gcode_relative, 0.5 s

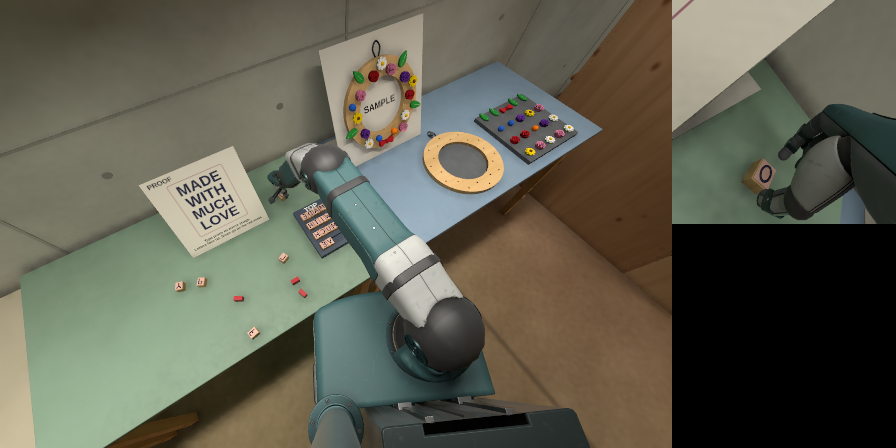R 667 326 44, 5 -8 -100, 82 57 0, 25, tips 15 19 124, 15 75 126, 6 43 74. Base. Camera 5 168 945, 48 -4 -87, -8 -100 0

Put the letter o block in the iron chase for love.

G91 G1 X-1.4 Y2.5 Z-15.2 A0.0 B0.0 C0.5 S13.4
M100 (thumb) 0.5 6.9 0.0
M100 (index) 0.2 -9.1 -0.6
